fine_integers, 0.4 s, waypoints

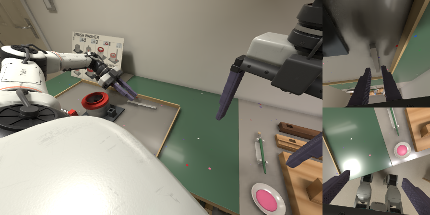R 366 72 277, 0 0 -100, 0 -100 0, 128. L 362 585 66, 41 -65 -65, 85 53 0, 25. Base. Camera 123 64 493, 47 57 -67, 77 -64 0
36574,7164,27735,-31413,6,6,12800,36207,58509,6597,11296,20369,-5223,2533,0,0,0

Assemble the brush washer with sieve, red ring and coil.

36573,7164,27737,-31413,5,4,12800,37298,56949,2790,11288,20376,-5208,2533,-25,0,0
